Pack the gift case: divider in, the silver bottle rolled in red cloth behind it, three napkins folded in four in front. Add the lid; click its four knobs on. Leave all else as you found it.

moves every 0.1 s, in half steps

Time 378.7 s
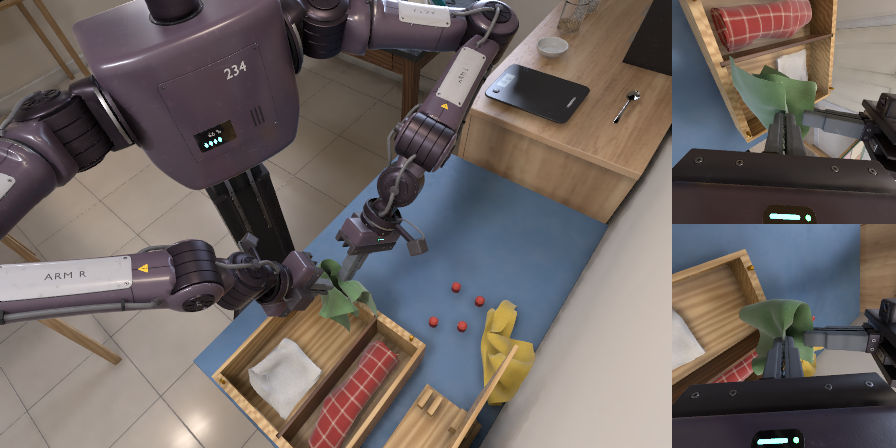C553 R478671341551580533567440543002e380580297 L486671345450580468433440457002e557606432

hold
hold
hold
hold
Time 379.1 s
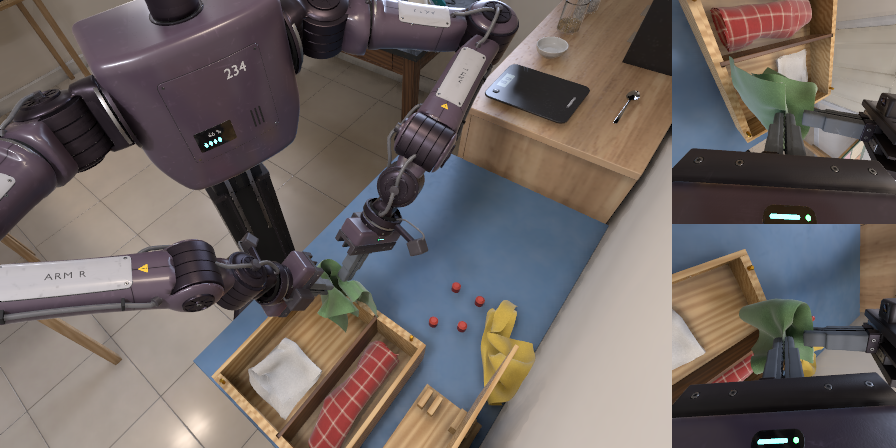C553 R478671341551580533567440543002e380580297 L486671345450580468433440457002e557606432

hold
R494500502500496500500 L494500502500496500500
R490502500500492500500 L487502503500492500500
R483506501500486500500 L480506503500488500500
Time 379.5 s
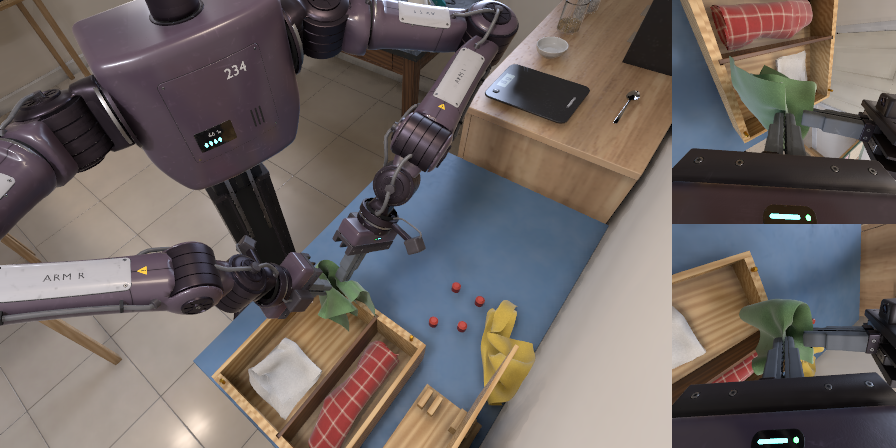C553 R477672341549580535565440546002e379580297 L484672346451580465435440454002e557607432

R477510500500482500500 L474510505500482500500
R476512501500478500500 L469510506498478501500
R474512503500476500500e493506498 L468512508498476501500
R477518503500478500500e495518497 L472518507500478500500
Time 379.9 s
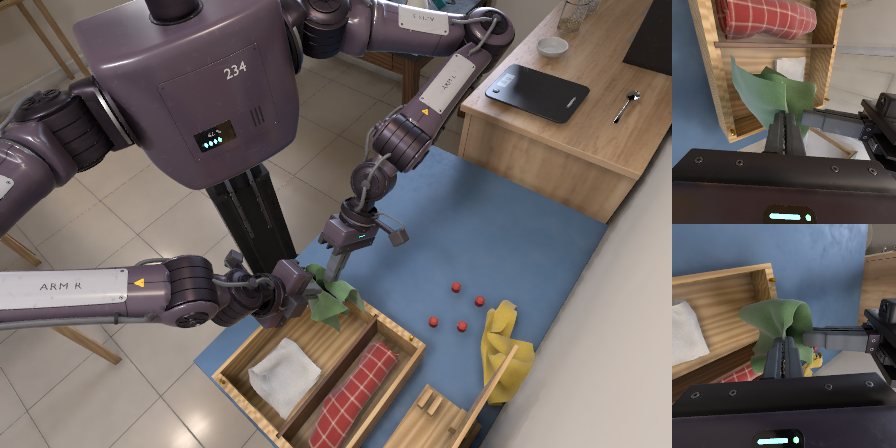C553 R473674341543580542558440555002e378581297 L479674347456580458443439445002e557610433

R482524504500484500500e502518496 L481524508499484498500
R492534506500490500500e518520496 L492532509499490498500
R503540510 L501540512
R508544517 L510544515
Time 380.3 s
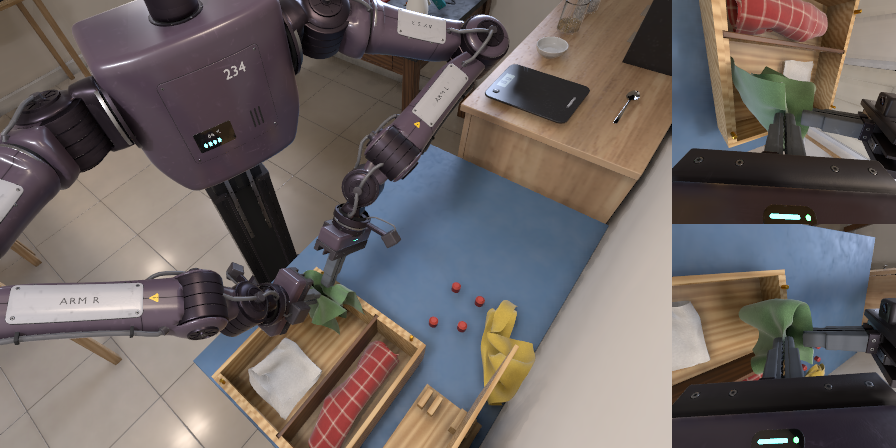C553 R471683342540580545553440559002e380585296 L477683349460580455447440440002e555614434

R512544519 L513544520
R512542519 L515542519
R511536517 L512538516
R509526511 L507526512
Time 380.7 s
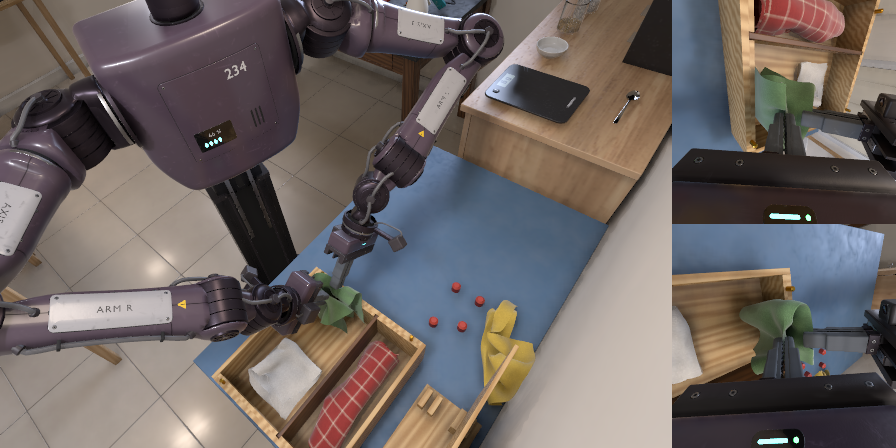C553 R474692346540580545553440560002e387592295 L480692352460580455447440440002e555615439

R506516508 L505516509
L502508506
hold
hold
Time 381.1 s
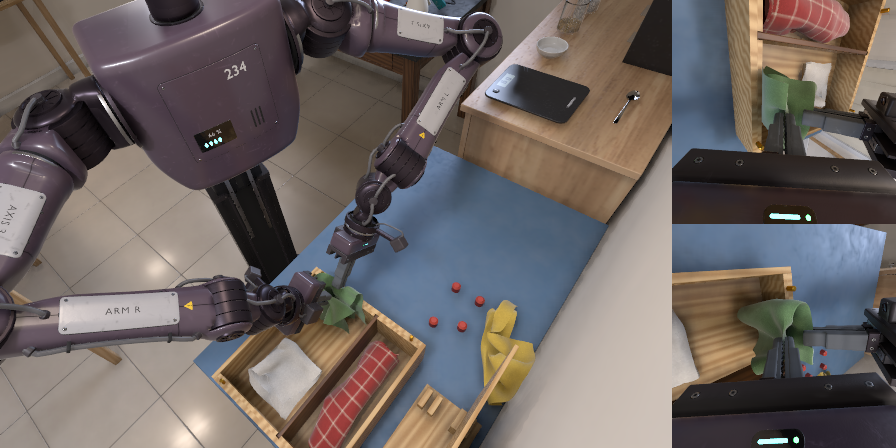C553 R475693346540580545553440559002e389593295 L480693353460580455447440440002e554616440

hold
hold
hold
hold
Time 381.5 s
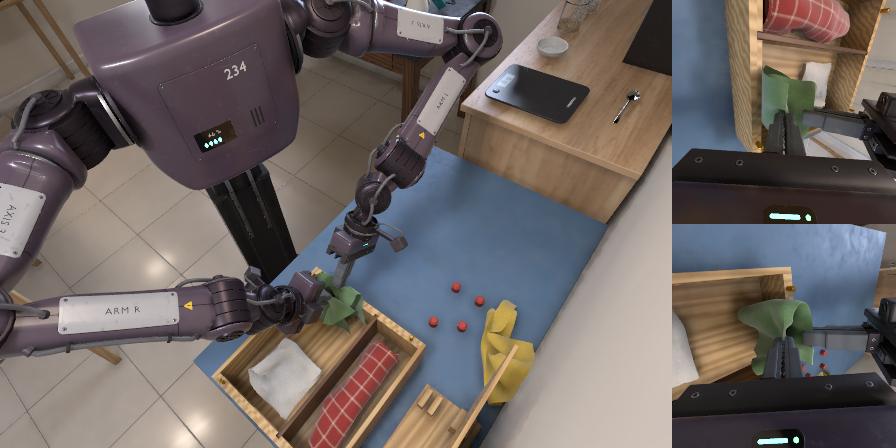C553 R475693346540580545553440559002e388593295 L480693353460580455447440440002e554616440

hold
R496504501 L496502498
R493510498 L493508495
R492516493 L491514492503498500500
R490520490e488522501 L487518490504498499500
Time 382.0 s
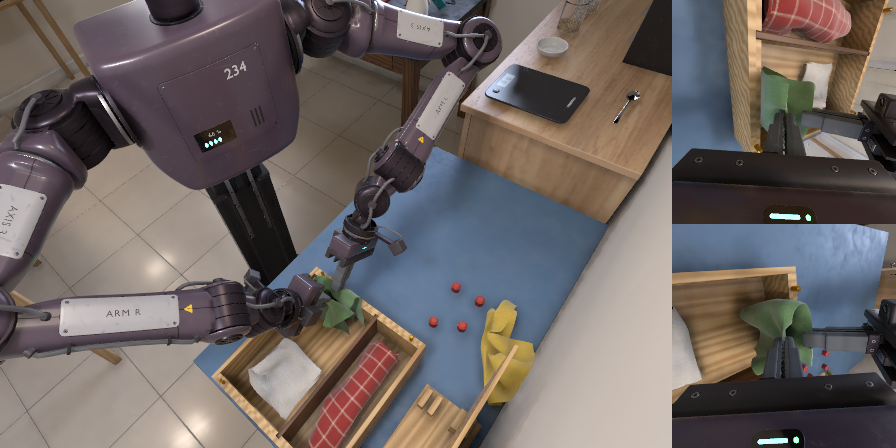C553 R474695346540580545553440560002e388594295 L480695352460580455447440440002e554617438

R485524487e484528502 L483520485505500496500
R483526485 L482520484
R483524485500498497500 L482520484502500496500
R483522485502498496500 L482520484505500496500
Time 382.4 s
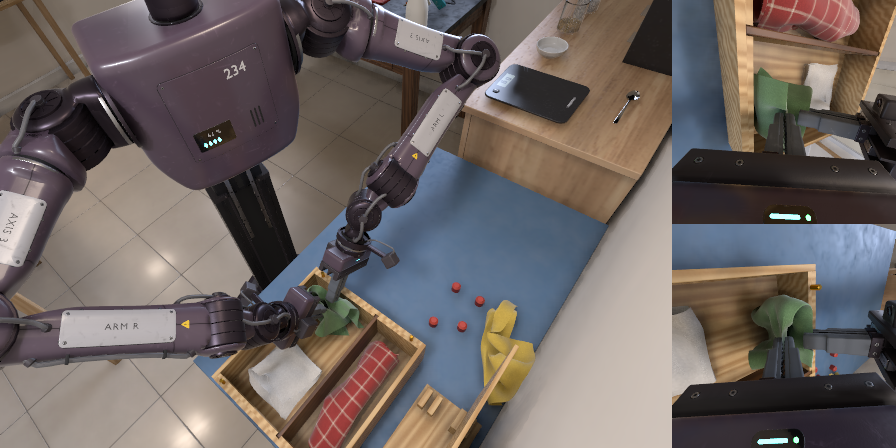C553 R471701342540579546552439560002e385599296 L476700348462582457446443438002e552622431

R483522485503500498500e482520504 L484518482505500496500
R484524482e481526505 L484516482505500496500
R482524484503500498500 L482518484505500496500
R485522484 L482518484503500495500
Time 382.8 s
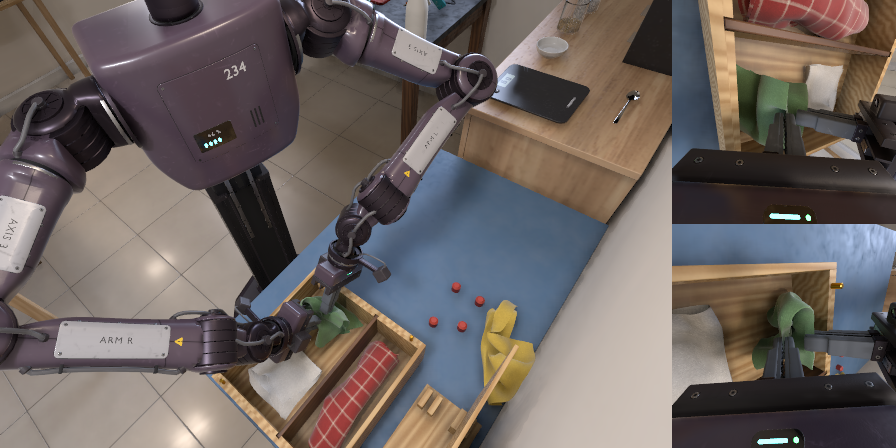C553 R468706339541578547552437559002e381603297 L473704344464584460445446436002e550626423

R485522484502500499500 L482518484
R483522485502500499500 L484516482503500498500e488508461
R482520484502500496500 L482516484503500498500
R482520484e487518505 L482516481503500498500
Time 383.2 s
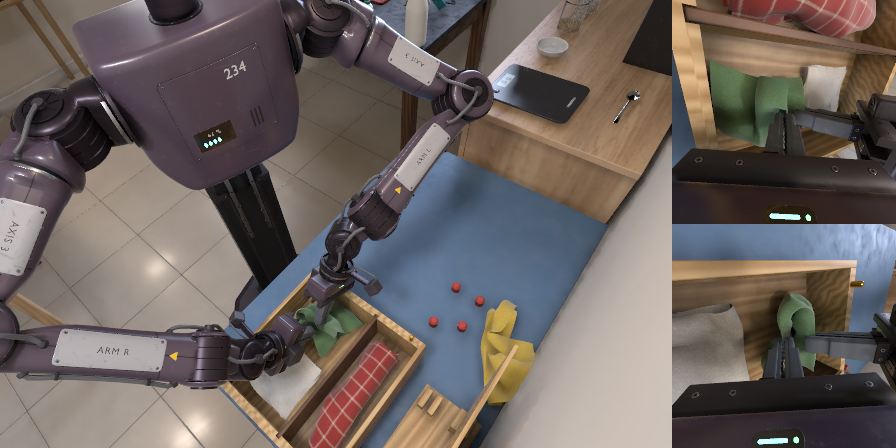C553 R464712334543576549550435557002e379606297 L468708339466586462443450435002e547629415

R482522484502500499500e483524508 L481516482503500498500
R482520484 L481514482502500496500
R484518482502500499500 L484514482502500496500
R485516484 L485512484
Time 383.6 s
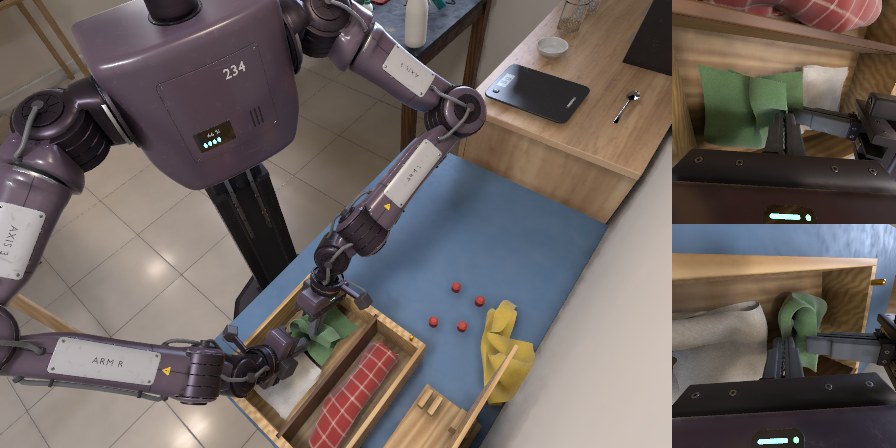C553 R460716330543575550549434556002e376609299 L464712335469588464442452434002e542632408

R490512490 L489508489
R493508495 L492504493
L497502500
R498500501502500499500
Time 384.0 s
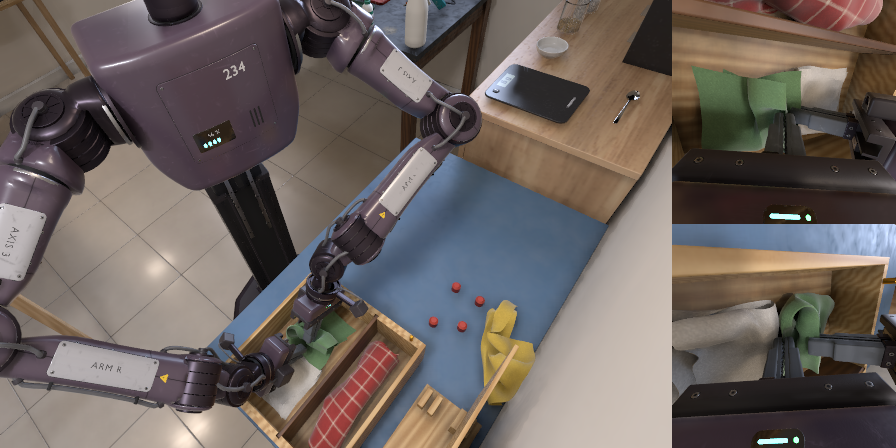C553 R459719328544575550549434556002e376610299 L463714332469588464442453434002e541633406

hold
R501498502 L500498503502500499500
hold
hold
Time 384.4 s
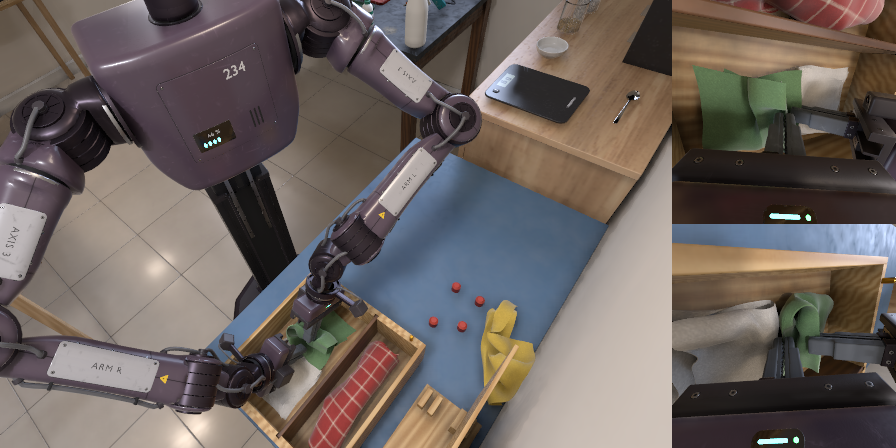C553 R459719328544574551549433556002e376610299 L463714333469588465442453433002e540633405

hold
hold
R501498504
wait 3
R500498503500500500513
hold
hold
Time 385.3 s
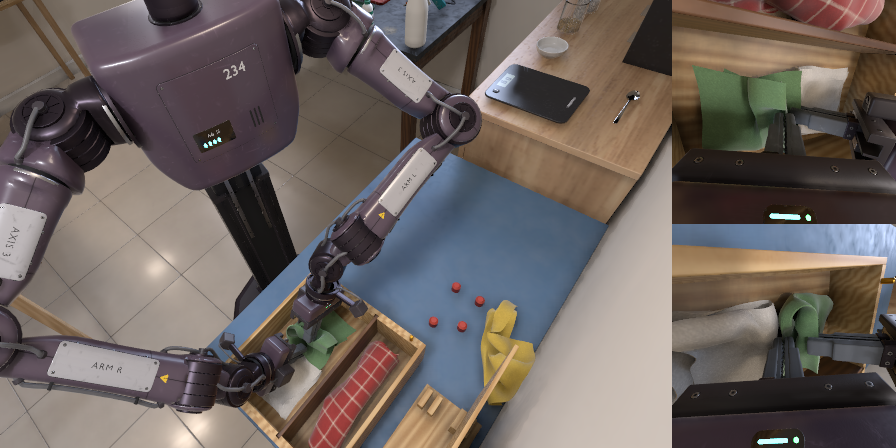C553 R459718328544574551549433555002e376610299 L463714333469588465442453433002e540633405

R501500502
hold
hold
R498494501
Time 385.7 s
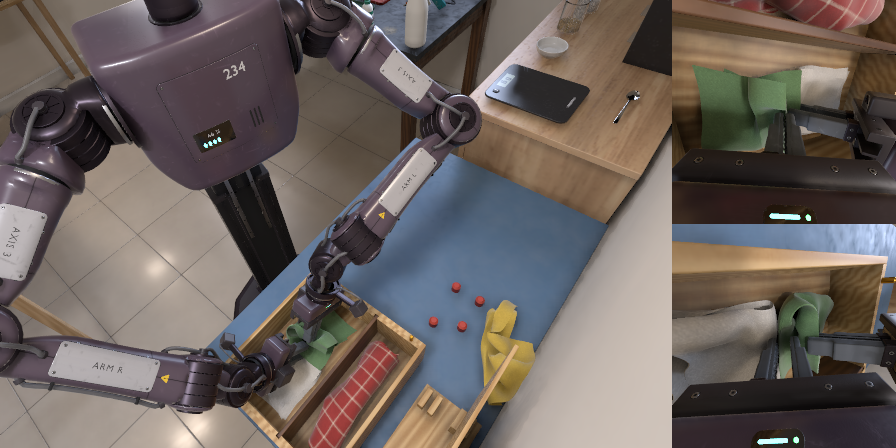C553 R459719328544574551549433555015e376610299 L463714333469588465442453433002e540633405

R495490497
R490482490
R483472485
R478464479498500501503
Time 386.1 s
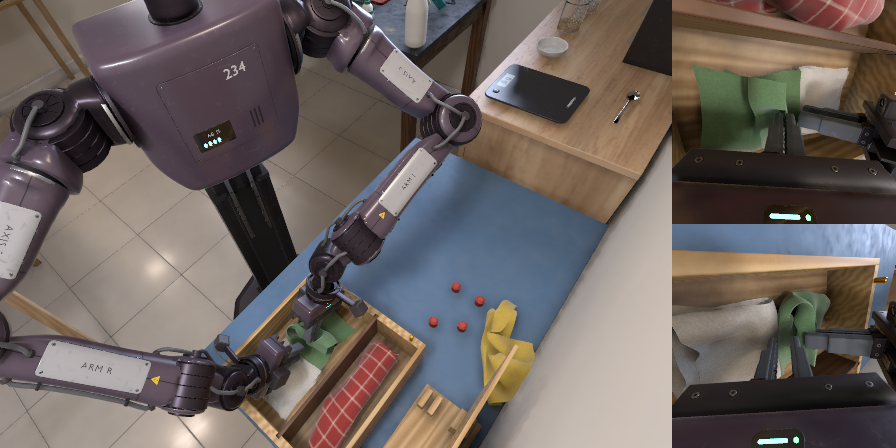C553 R457716326544574551549433556015e373607299 L463714333469588465442453433002e540633405

R476460476497500502500
R473456473495500504507
R470450468491500507500
R466446463487500513506e465468507
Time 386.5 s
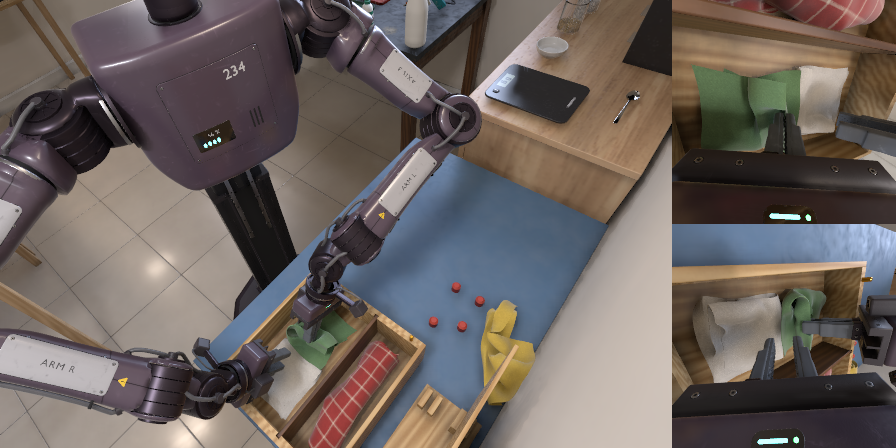C553 R451705319542578547551437558022e365599300 L463714333469588465442453433002e540633405

R465446462484500515500 L500500503
R467452465484498515500 L498500501503500498500
R475464471489498511500 L499500498508500494500
R481478479493500508500 L498502497513500490500
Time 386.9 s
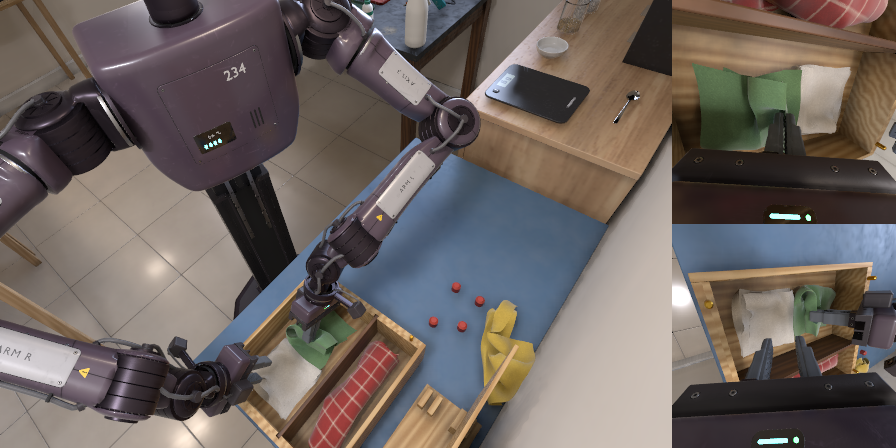C553 R443695311533586538557449565028e359593302 L462714332471590468441457432002e539634403

R486486486495500504500 L496502495513500487500
R489490489497500502503 L498502497514500486500
R488490491497500502500 L496502498516500485500
R490490490 L496502498516500485500
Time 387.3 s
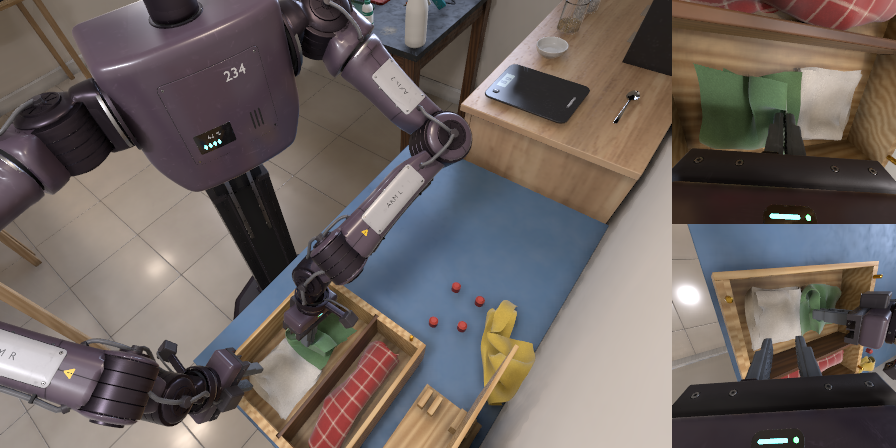C553 R440692307531588535558453566028e357591303 L461715331480596478437471428002e533634392

R490490490497500502500 L496502498517500486500
R490492490 L496502495516500488500
R490492490497500502500 L496502495514500486500
R489490489 L496502498516500485500e452482451
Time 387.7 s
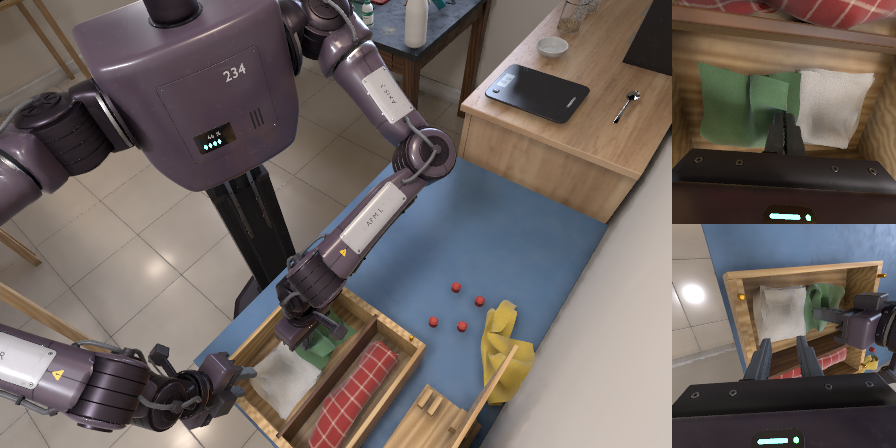C553 R438691304530589534559455567031e355590303 L460716330490599490435486425002e524633382

R490490490498500501500 L496502498516500485500e452470449
R490492490497500502500 L498500497514500486500e452466449
R490492490 L498500497514500486500e452468451
R492492493498500501500 L498502497516500488500e445472456
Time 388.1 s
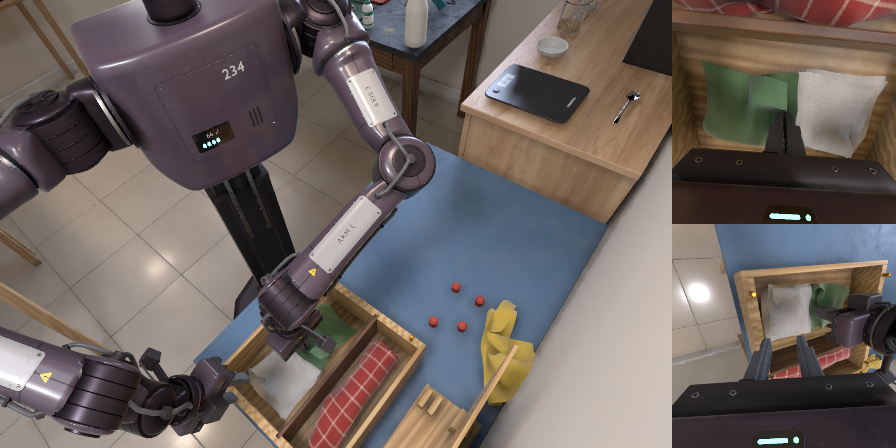C553 R435689301529590532560457568031e354589304 L460716328502600502434503425002e513626371

R493494495498500501500 L495502497514500489500
R496494498 L495502497511500489500e443480469
L496502498511500489500
L496500495510500490500
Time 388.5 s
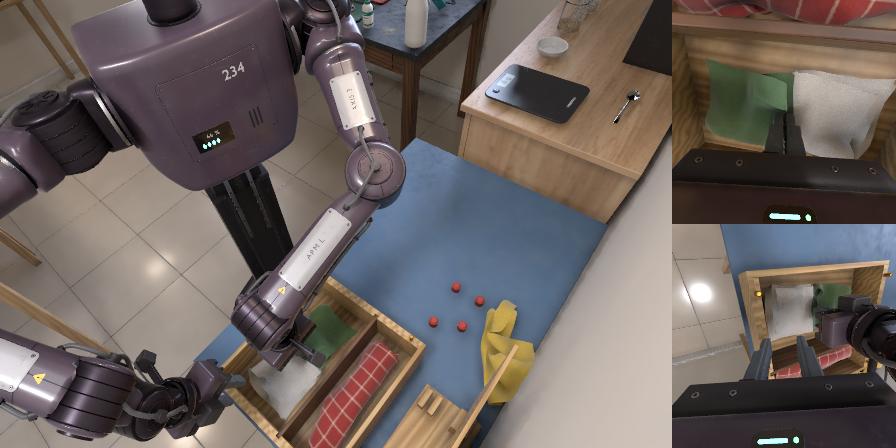C553 R434688300528590532560457568031e353589304 L458717327510599513435516426002e501622365

L498502497509500493500
L497500500506500495500
L498500501
hold
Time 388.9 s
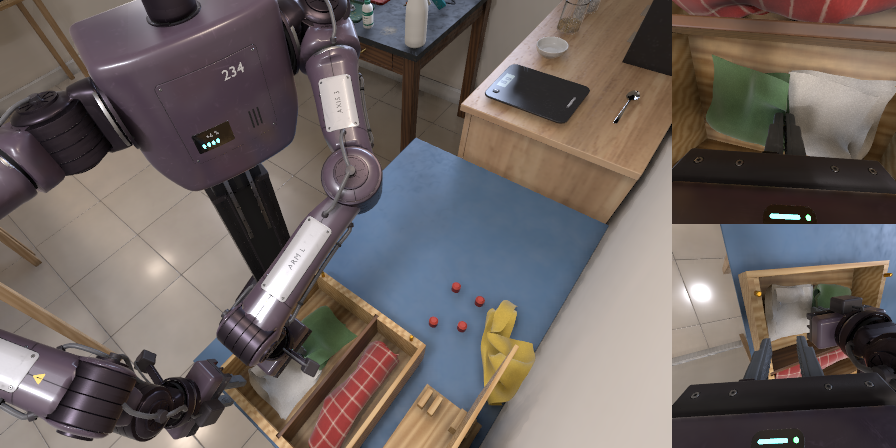C553 R434688300528590532560457568031e354588304 L458717326514597517436523427002e494622363

hold
hold
hold
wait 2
L502498506
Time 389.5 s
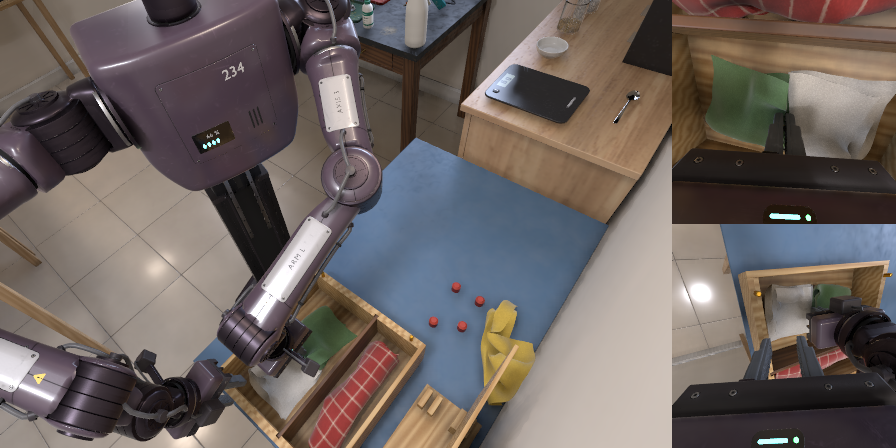C553 R434688300528590532560457568031e354589304 L458718326514597517436522427002e494622363

hold
hold
hold
L501498502500500500515
hold
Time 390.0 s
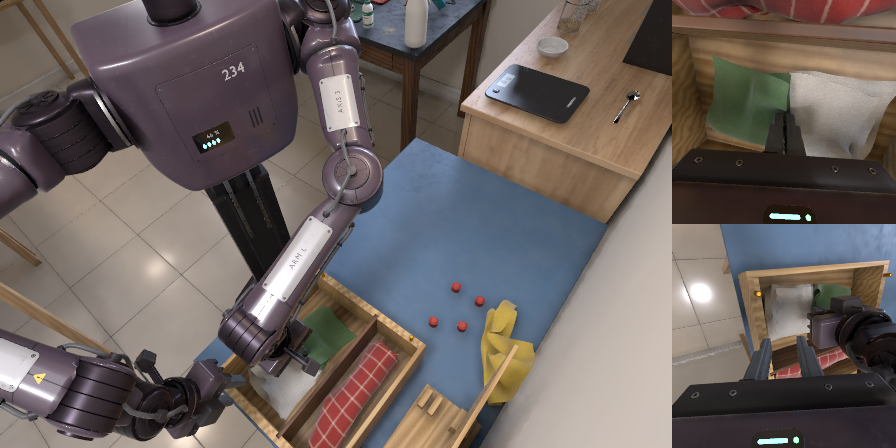C553 R434688300528590532560457568031e354589304 L458718326514597517436522427002e494622363

hold
hold
hold
hold
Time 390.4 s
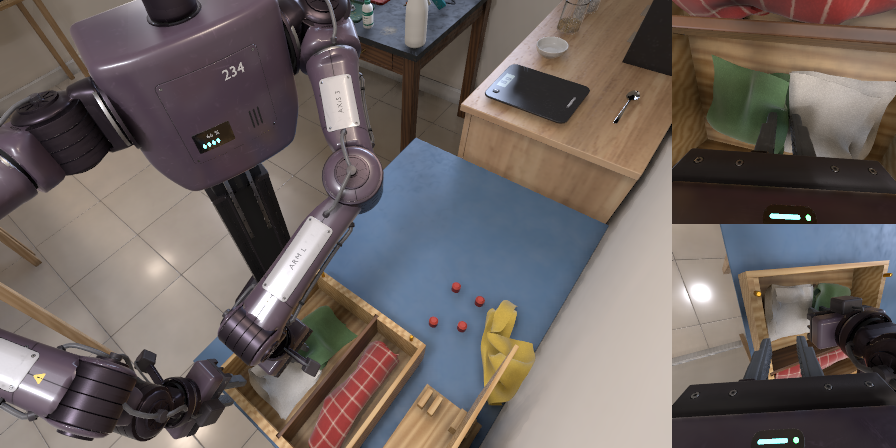C553 R434688300528590532560457568031e354589304 L458717326514597517436522427017e494622363

L500494503
L500488503e497484492
L497476500500500500503e496474488
L495462497e496464485
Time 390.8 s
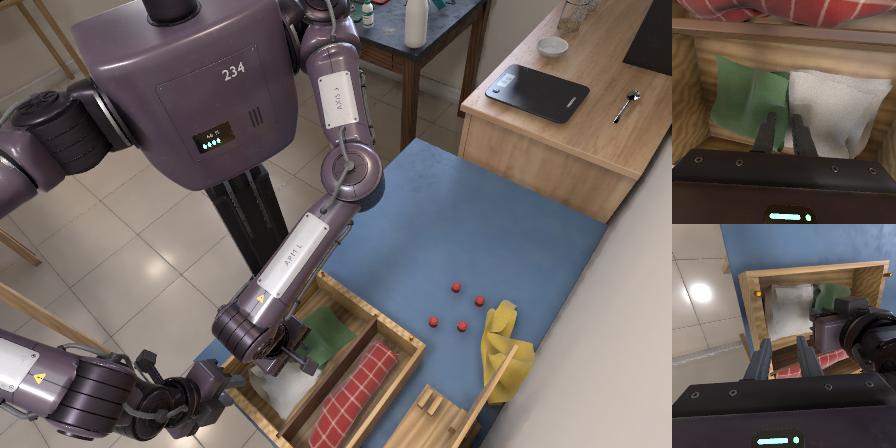C553 R434688300528590532560457568031e354589304 L457714326514597517436522427020e495619362

L496450498498500501505e510452487
L504442502492496503500e531446488
L513444510489490506504e558444500
L523446520487484510500e576444509
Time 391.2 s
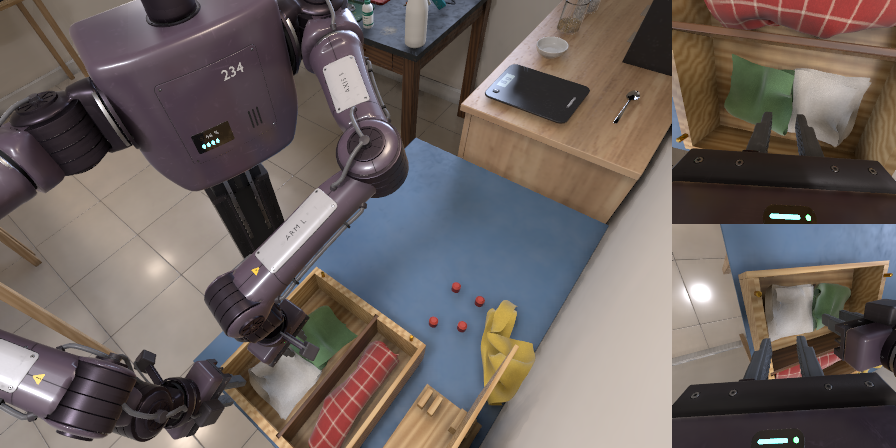C553 R434688300528590532560457568031e354588304 L459702326510599512439516422029e503607360

L530454525486478508500e578448518
L534470527489474506500e564460521
L534482527494470505500e550468519
L533488525497468502500e538472516
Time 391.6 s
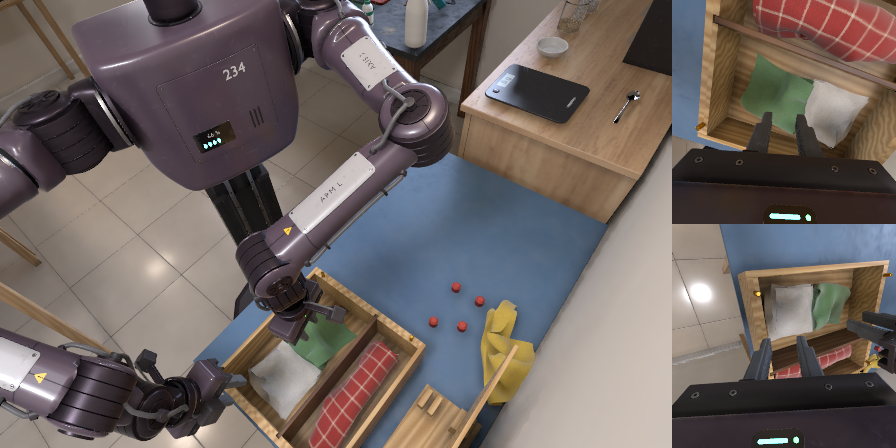C553 R434688301528590532560457568031e353589304 L466696332504600506457507410029e518597364

L534492527497468500503e535480518
L537494527497466500500e539494523
R501500502498500501500 L537496527497466502500e541502526
L537494527497468502500
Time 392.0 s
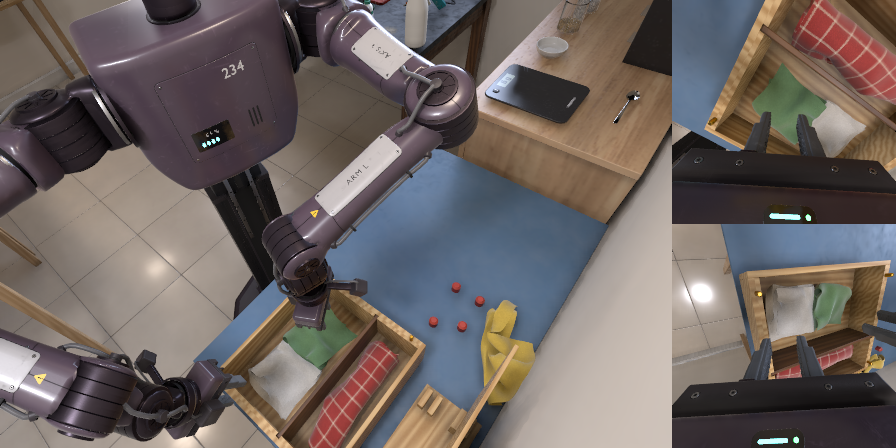C553 R434688300528591531560458568031e354588304 L474695337502600504481504402032e527595370

L537490527497468500500
L535492528497466500500
L534494527497466502500
L535494526497468502500
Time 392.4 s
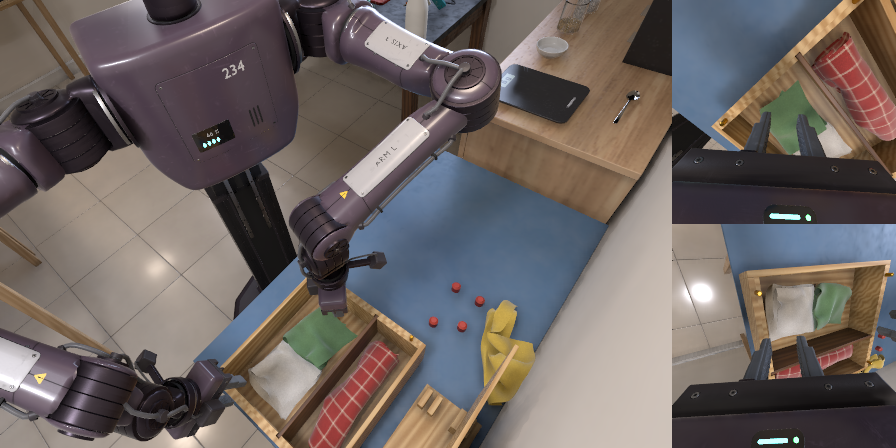C553 R434688300528591531560458568031e354588304 L481693342501600502504502400032e537595378

L535492526497468500500
L534494524497468500500
L529494521497474500503
L521496517498482501500
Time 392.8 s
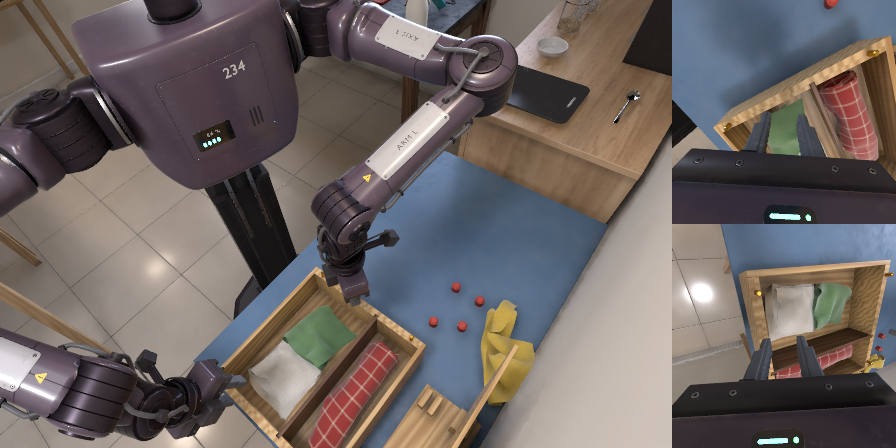C553 R435688300528591531560458568031e354588304 L489692347500600500529500404032e544595386

R500498503 L511496511500490500500
L504498505500496500500
hold
hold
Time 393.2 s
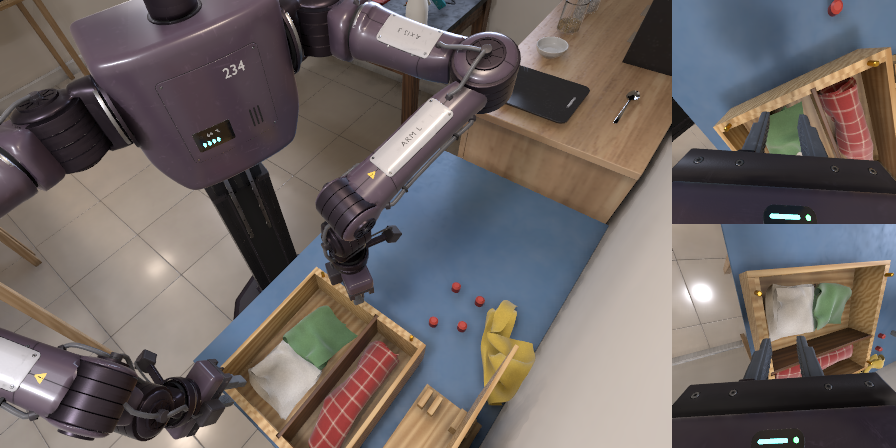C553 R434688300528591531560458568031e354588304 L490692348500600500532500405035e545595387

hold
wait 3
B500501502
B501503506
B502505509
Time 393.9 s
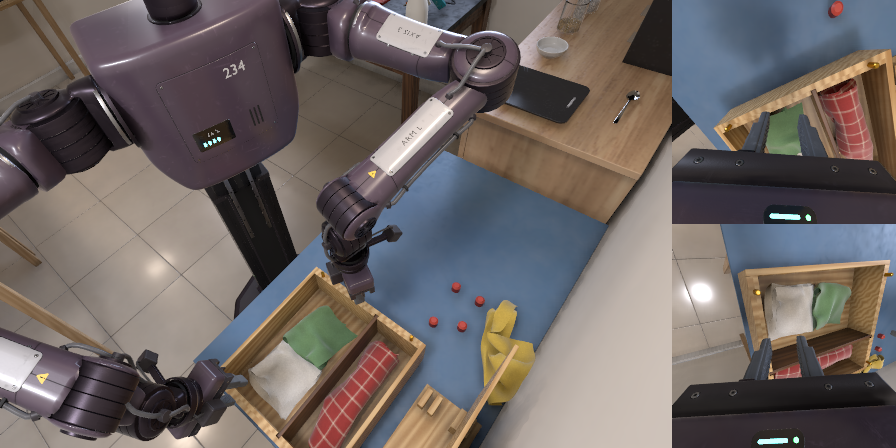C553 R435688300528591532560458568031e355588304 L490692348500600500532500405035e546595389

L504500505 B502507511
B502508513
B502508515
B502509515
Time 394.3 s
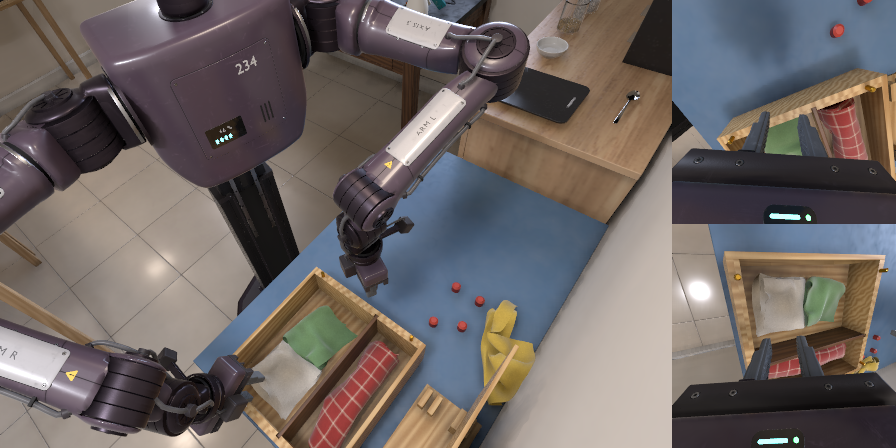C553 R444688302526591533557458571031e363588302 L497692352500600500536500407035e550595395

B502509515
B503509515
B503508515
B502507513
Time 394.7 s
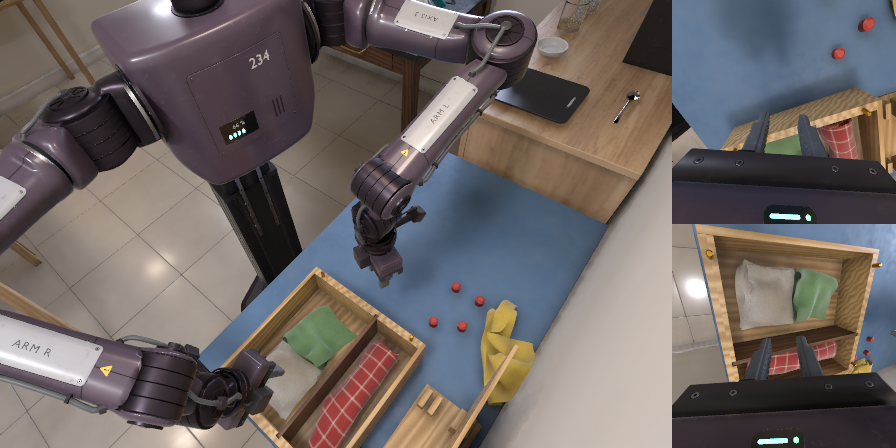C553 R453688304525591534553458573031e372588300 L504692357500600500541500409035e555595401

B501506511
B501505509
B501503506
R499498503
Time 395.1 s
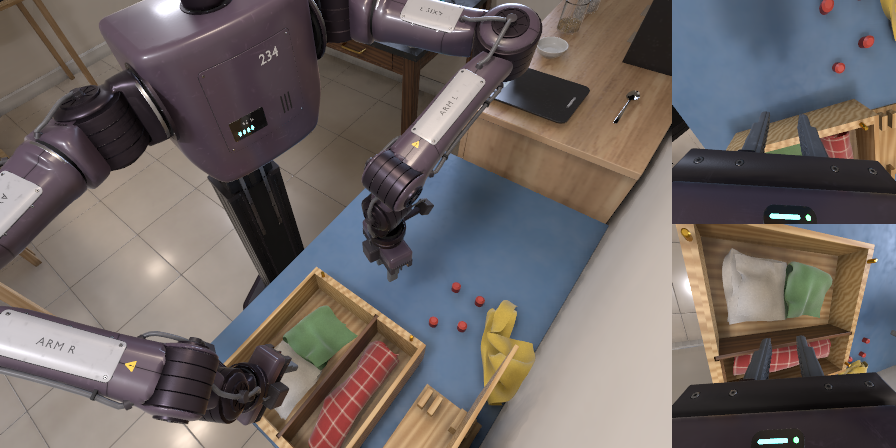C553 R458688306524591535551458575031e378588300 L507692360500600500543500410035e557595406

hold
B500500501
B500501502
hold
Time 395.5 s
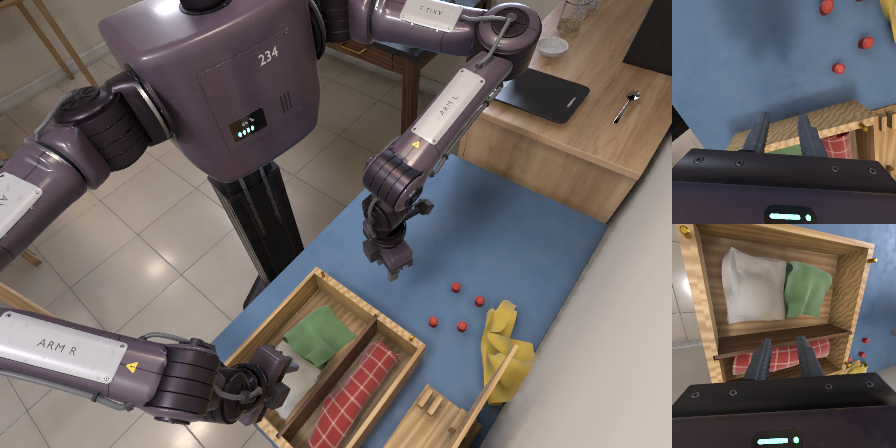C553 R459688306524591535551458575031e378588299 L507692360500600500543500410035e557595406

B501502502
B501503504
B501503505
B501502505
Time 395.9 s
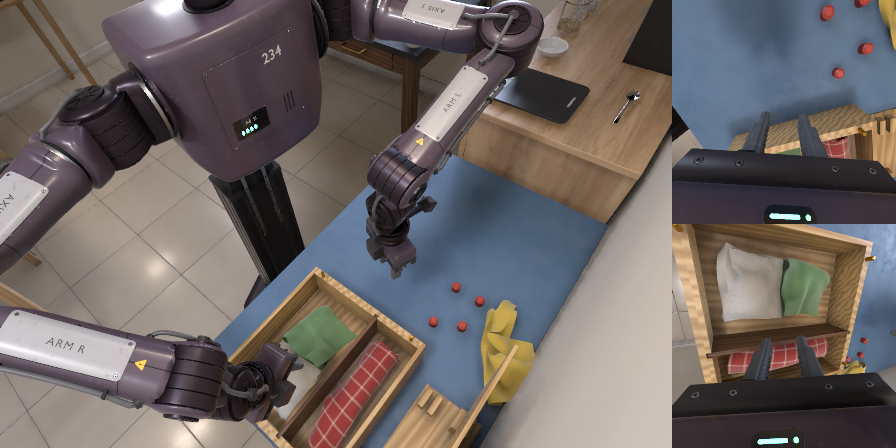C553 R461688306524591535550458575031e381588299 L509692361500600500544500410035e559595408

B501503505
B501504506
B501504507
B501503507
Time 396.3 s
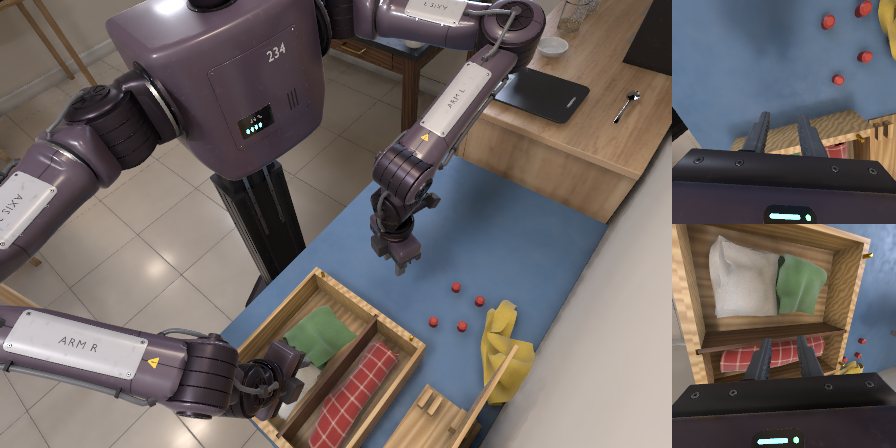C553 R464688308523591535549458576031e384588299 L512692363500600500546500411035e560595411

B501504507
B501504507
B501505508
B501505509
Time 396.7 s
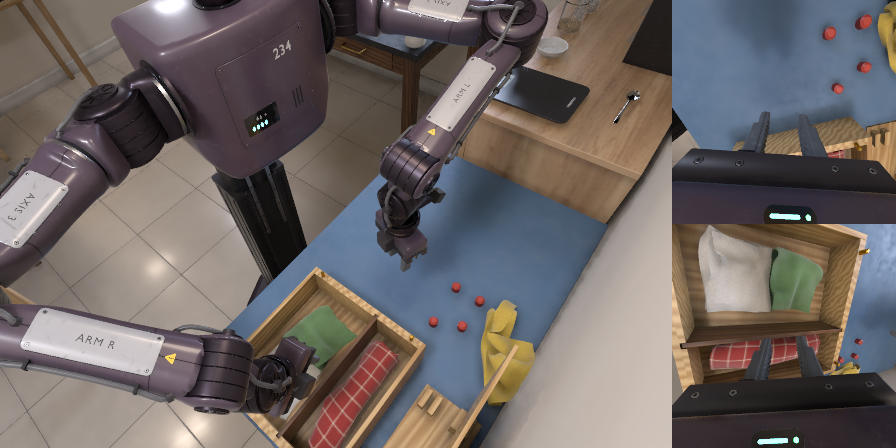C553 R469688309522591536547458578031e389588298 L515692365500600500548500412035e562595414

B501505508
B502504508
B502505509
B500499498
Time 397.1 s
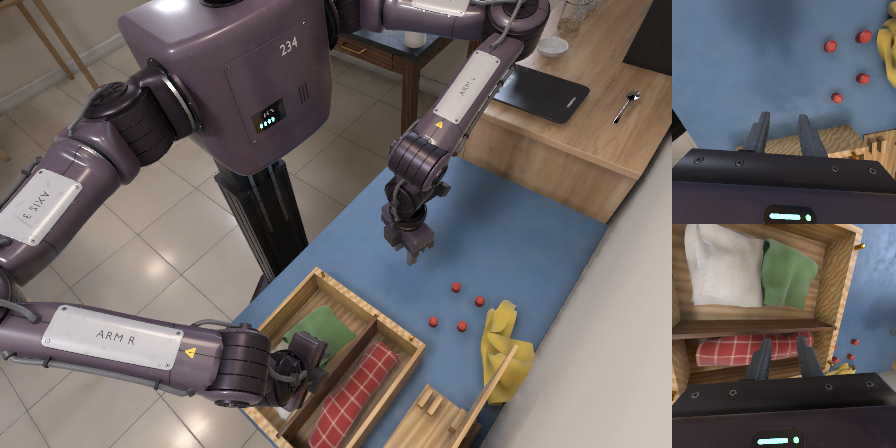C553 R474688311521591536545458579031e394588298 L518692369500600500550500414035e564595419

hold
hold
hold
hold
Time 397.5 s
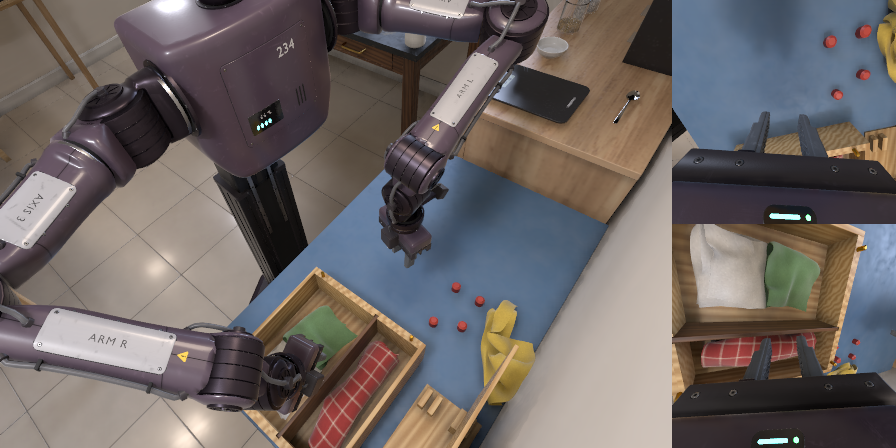C553 R471688310522591536546458578031e392588298 L516692367500600500549500413035e563595417

hold
hold
hold
hold
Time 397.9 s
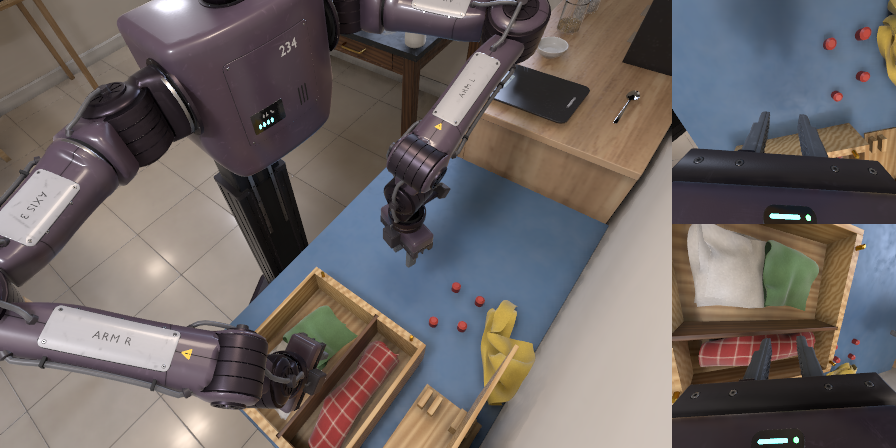C553 R472688310521591536546458578031e392588298 L517692367500600500550500413035e563595417

hold
hold
hold
hold
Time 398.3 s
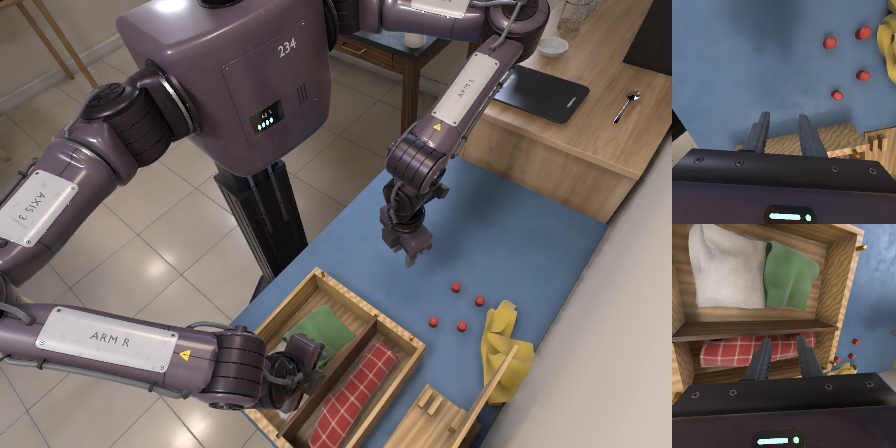C553 R472688310521591536546458578031e392588298 L517692367500600500549500413035e563595417

hold
hold
hold
B500499497
B499496494
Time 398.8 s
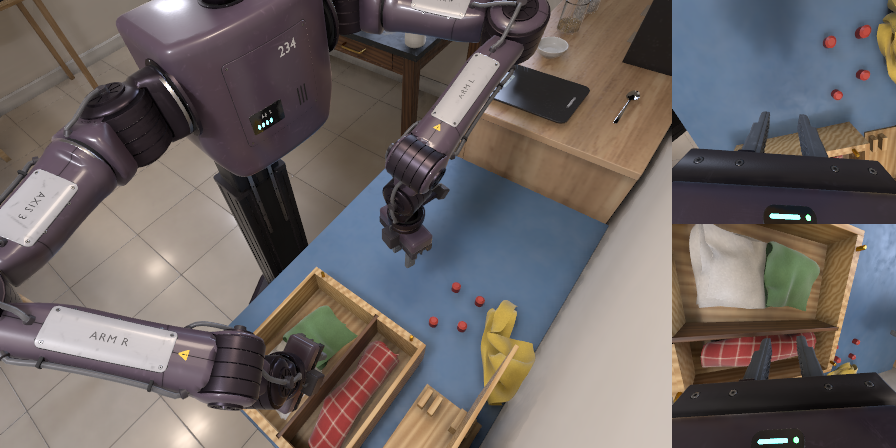C553 R471688310521591536546458578031e391588298 L517692367500600500549500413035e563595416

B498495492
B499496493
L499498503 B500501502
L510500502500496500500
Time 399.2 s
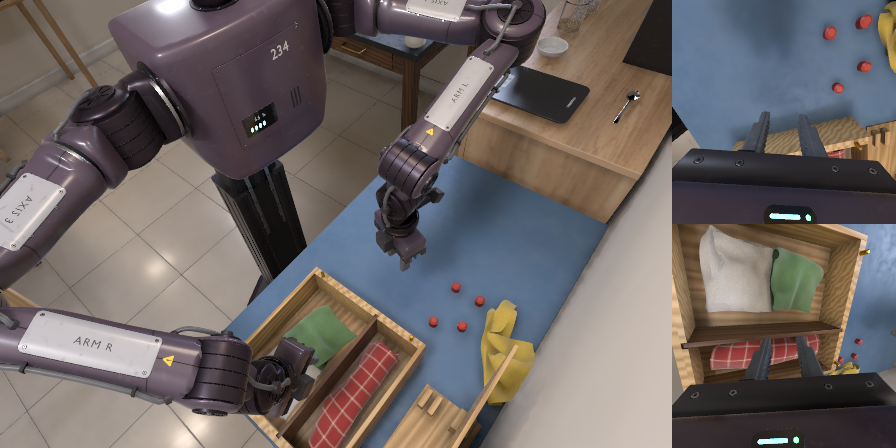C553 R468688309522591536547458578031e388588298 L514692365500600500549500413035e562595414

L522502502498488501500
L529502499497480499500
L531502490496474497500
L536504488496470497500
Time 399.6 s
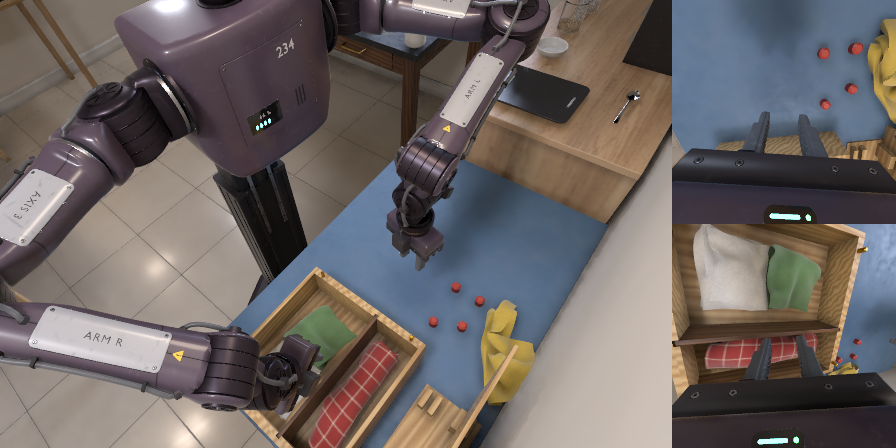C553 R470688310522591536547458578031e390588298 L521692365501600499560498420035e564596418

L542504489495466498500
L544504493495466498500
L546504494496466497500
L545504492496468497500
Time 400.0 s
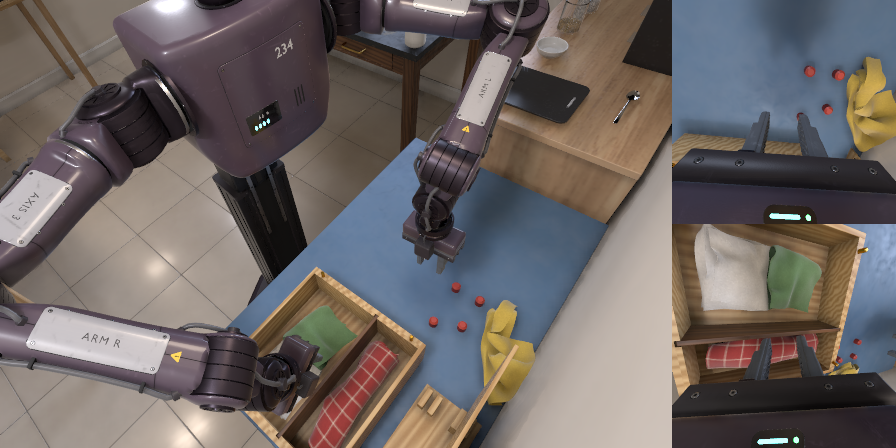C553 R470688309522591536547458578031e389588298 L532694362504600496581495441035e565597422

L545504492495468498500
L543504491496468500500
L543504491497466499500e501498502
L545504490496466497500
